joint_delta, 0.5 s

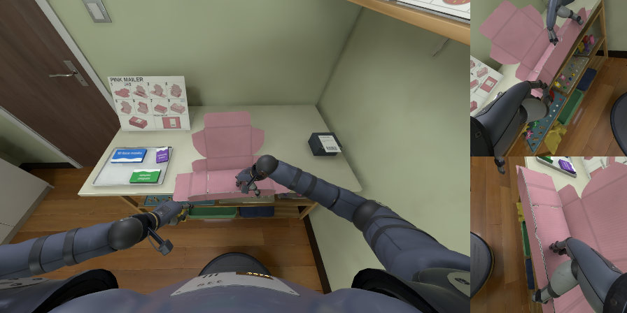R joints 37 29 -63 104 41 -74 12, 435 -59 813, -17 -21 -96, 63 73 -27, 96, tips 16 -8 123, 21 106 124, 4 107 125, -12 107 121, -28 105 102. L joints 9 73 -63 138 4 -48 58, 301 212 832, 0 1 -100, -89 45 0, 0, tips 33 -78 94, 29 -110 121, 5 -41 64, -10 -38 59, -22 -38 55. Torso joints 745. Base. Head 0 52. Camera 123 -1 1450, 62 0 -79, 0 -100 0

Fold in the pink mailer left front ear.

R503493496486505493497489t499507502i500492502m500493500r500494500l501495503 L585502495429650580361500t500500500i500500500m500500500r500500501l500500500 B500500500 E500500
